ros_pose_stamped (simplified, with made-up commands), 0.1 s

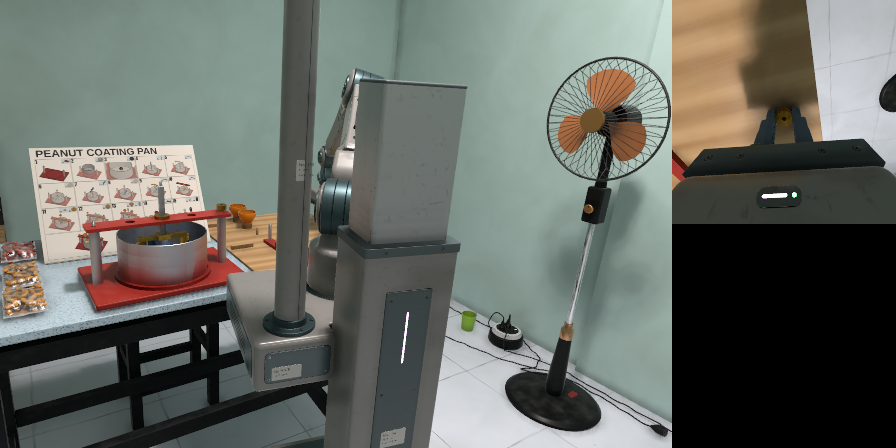R 623 -173 25, 0 0 -100, 8 -100 0, 22. Base. Camera -785 360 489, 89 -36 -29, -35 -93 7
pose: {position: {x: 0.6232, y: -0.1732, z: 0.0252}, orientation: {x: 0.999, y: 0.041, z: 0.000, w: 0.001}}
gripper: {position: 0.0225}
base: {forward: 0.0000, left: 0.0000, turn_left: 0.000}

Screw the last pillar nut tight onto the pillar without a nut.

pose: {position: {x: 0.6233, y: -0.1732, z: 0.0341}, orientation: {x: 0.999, y: 0.041, z: 0.001, w: 0.001}}
gripper: {position: 0.0005}
